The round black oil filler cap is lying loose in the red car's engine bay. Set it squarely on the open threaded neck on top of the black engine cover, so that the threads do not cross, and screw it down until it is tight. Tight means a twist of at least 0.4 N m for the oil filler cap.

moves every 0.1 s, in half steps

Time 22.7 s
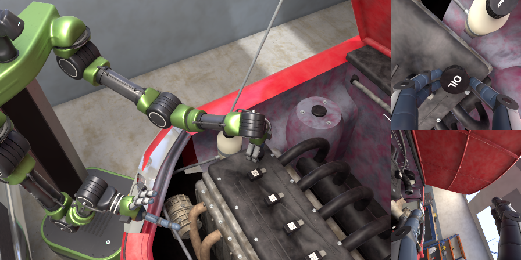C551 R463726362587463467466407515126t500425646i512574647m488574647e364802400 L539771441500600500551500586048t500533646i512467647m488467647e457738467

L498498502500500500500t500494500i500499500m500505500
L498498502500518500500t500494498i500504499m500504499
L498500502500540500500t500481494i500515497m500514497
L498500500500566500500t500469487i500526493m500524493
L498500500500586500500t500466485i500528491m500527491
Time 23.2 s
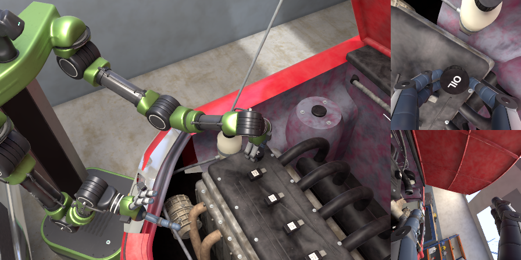C551 R463726362587463467466407515126t500425646i512574647m488574647e364802400 L539771441500600500570500572043t500529645i512468646m488469646e456742468

L498500500500596500500t500466485i500529491m500528491
L498498500500602500500
L498498500500604500500
L498498500498602498500t500474490i500522494m500521494
L498498500498592498500t500491498i500508499m500508499
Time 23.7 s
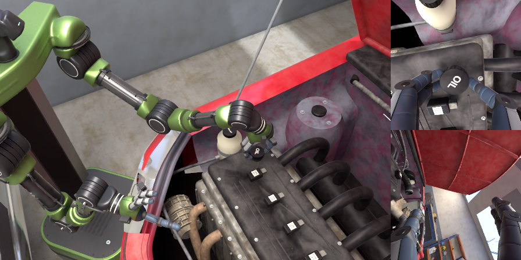C551 R463726362587463467466407515126t500425646i512574647m488574647e364802400 L539771441499600500599501517043t500529645i512468646m488470646e453753473

L498498500498576498500t500501500i500499500m500499500
L498498500498550498500t500502500i500498500m500498500
Lt500503500i500497500m500497500
Lt500503500i500496500m500496500
L500498502500500500500t500508500i500493500m500493500
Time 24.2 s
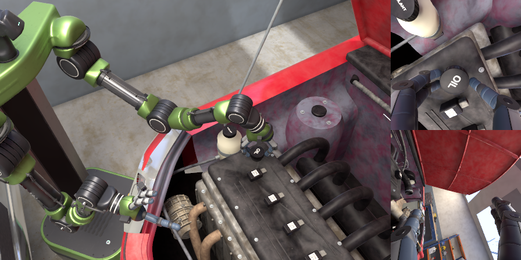C551 R463726362587463467466407515126t500425646i512574647m488574647e364802400 L539771440500600500598500482052t500533645i512464646m488465646e453757477

L500498502500482500500i500495500m500495500
L497498504500462500500t500505501i500498500
L498498502500436500500
L498498502500418500500
L498498502500406500500
